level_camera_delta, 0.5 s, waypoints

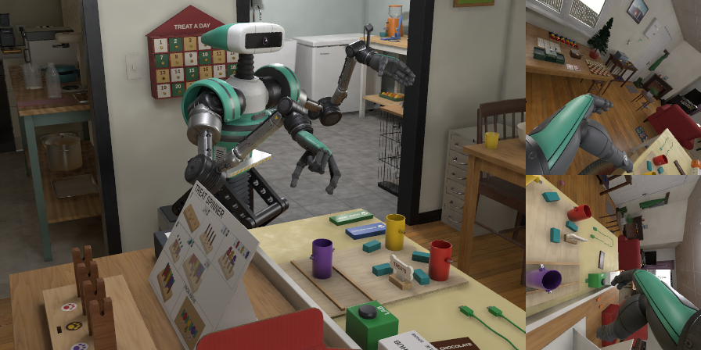R 116 518 1428, -27 79 -54, 90 1 -44, 81, tips 15 -1 124, 24 94 125, 6 95 125, -10 40 66, -22 39 59. L 460 360 2109, 6 37 -93, -98 -13 -12, 96, tips 15 12 123, 21 -106 124, 4 -106 125, -13 -107 122, -28 -104 102. Base. Camera 1592, 0 32 95, 100 1 0

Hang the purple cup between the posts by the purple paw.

R534640528500548501499t500500500i500500500m500500500r500500500l500500500 L500500500 B500500500
